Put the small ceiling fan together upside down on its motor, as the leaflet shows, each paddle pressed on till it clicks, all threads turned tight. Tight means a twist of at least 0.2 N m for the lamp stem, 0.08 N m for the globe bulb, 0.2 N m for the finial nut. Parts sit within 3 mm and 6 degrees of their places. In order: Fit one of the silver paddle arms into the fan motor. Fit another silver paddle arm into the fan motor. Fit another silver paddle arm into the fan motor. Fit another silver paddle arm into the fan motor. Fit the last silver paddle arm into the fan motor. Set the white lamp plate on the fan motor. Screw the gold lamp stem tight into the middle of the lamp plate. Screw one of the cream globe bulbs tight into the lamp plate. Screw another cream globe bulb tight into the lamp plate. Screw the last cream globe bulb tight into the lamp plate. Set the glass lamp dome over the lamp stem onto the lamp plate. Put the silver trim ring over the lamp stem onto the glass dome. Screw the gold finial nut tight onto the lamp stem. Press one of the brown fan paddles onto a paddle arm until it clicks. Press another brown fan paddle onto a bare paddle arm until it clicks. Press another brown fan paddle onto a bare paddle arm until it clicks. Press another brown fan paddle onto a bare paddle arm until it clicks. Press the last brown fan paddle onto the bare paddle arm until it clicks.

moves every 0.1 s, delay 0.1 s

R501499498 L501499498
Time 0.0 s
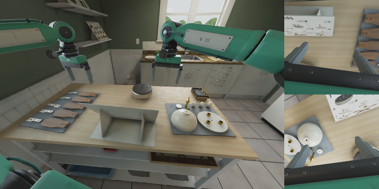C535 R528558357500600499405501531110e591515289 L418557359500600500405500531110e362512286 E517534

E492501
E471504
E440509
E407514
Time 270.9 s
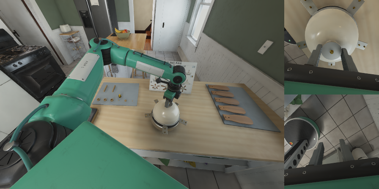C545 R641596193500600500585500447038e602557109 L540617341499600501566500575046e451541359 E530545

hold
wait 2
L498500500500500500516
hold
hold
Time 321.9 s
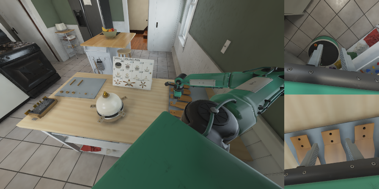C545 R567652378501600500524500597065e626557318 L365595158500600500457500590042e421560087 E453545

hold
R500507499
R500516499
R500521499
R501521500
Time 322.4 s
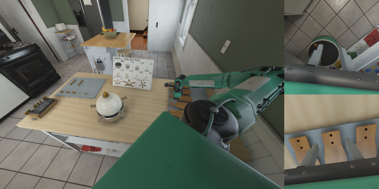C545 R567656377501600500524500597065e625557320 L365595158500600500457500590042e421560087 E453545

R501518499499500501500
R501514499
R500507499
R500502499
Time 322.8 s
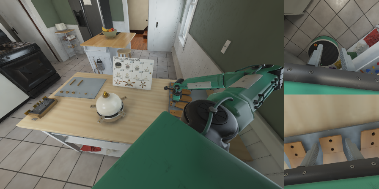C545 R567664377500600499524501597065e622557324 L365595158500600500457500590042e421560087 E453545

hold
R500499499501500500460
R500499499501500500460
R500499500500500500460
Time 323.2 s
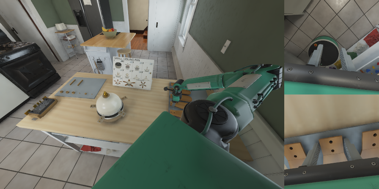C545 R567664377500600500524500597051e622557324 L365595158500600500457500590042e421560087 E453545

R500499500500500500490
R500499500500500500490
R501499499500500500490
hold
hold
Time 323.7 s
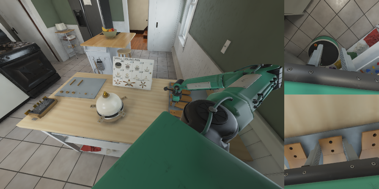C545 R567664377500600499524501597051e622556324 L365595158500600500457500590042e421560087 E453545

hold
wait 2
R500489500
R498477499e507501490
R488468494500501500500e507501488
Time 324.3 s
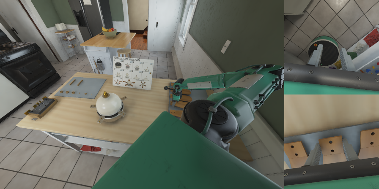C545 R567660377500600500524501597051e624557322 L365595158500600500457500590042e421560087 E453545

R476466490500503500500e503502495
R461473486500504499500e495502509
R451483482499505499500e488504520
R447488481499505500500
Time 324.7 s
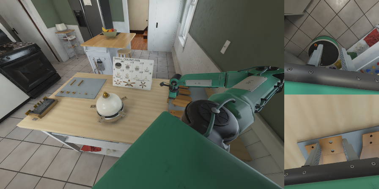C545 R551649372500600500530500595051e622558325 L365596158500600500457500590042e421560087 E453545

R447488481500505500500
R446488480500505500500
R447487480500505501500
R447488480500505501500
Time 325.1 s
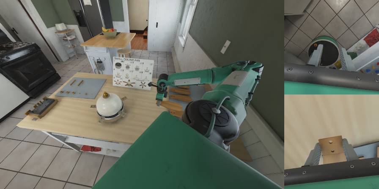C545 R530644365501600500536500593051e614558335 L365596158500600500457500590042e421560087 E453545

R447488480500505500500
R447487479499505500500
R447487480499505500500
R448488480500505500500e449496533 Le499500500
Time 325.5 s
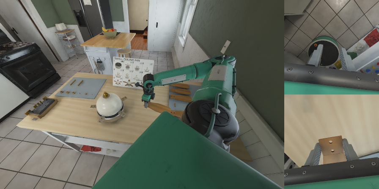C545 R506639356501600499544500590051e598559352 L365596158500600500457500590042e421560087 E453545

R447487479500505501500e444493532
R447488480500505501500
R448492480500505500500
R451498481500505500500
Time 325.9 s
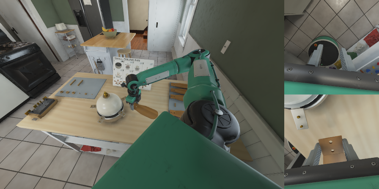C545 R480634347501600500551500586051e567556368 L365596158500600500457500590042e422560087 E453545

R458503483500504501500
R468506487500503501500
R478506491500503501500
R489503495
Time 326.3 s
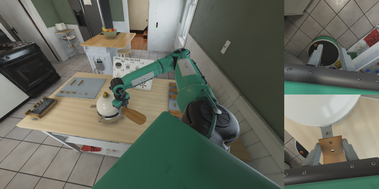C545 R466636342501600500556500583051e552558372 L365596158500600500457500590042e422560087 E453545

Re495496501
hold
hold
hold
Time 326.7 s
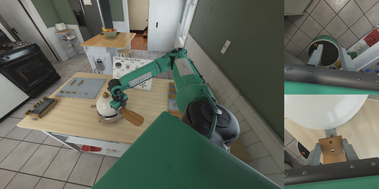C545 R464636341500600500556500583051e548557372 L365596158500600500457500590042e422560087 E453545

hold
hold
R502499501
hold
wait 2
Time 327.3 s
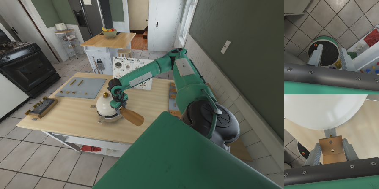C545 R464636342500600500556500583051e549557372 L365596158500600500457500590042e422560087 E453545

R501507499500500499500
R502514499
R502516499
R501514499501501500500
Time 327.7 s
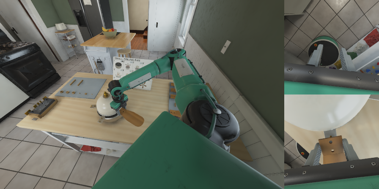C545 R464640342501600500556500583051e547558372 L365596158500600500457500590042e422560087 E453545

R501511500
R502509499
R501505499
R501501500
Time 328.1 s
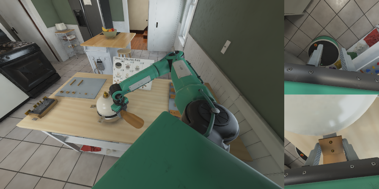C545 R464645341501600500557499582051e547561372 L365596158500600500457500590042e422560087 E453545

hold
hold
R502504500
R502507500
R502510500
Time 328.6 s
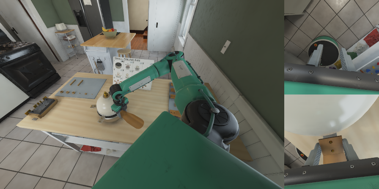C545 R464645342500600500557499582051e546561373 L365596158500600500457500590042e422560087 E453545

R502513500
hold
hold
R502508500
R502504500
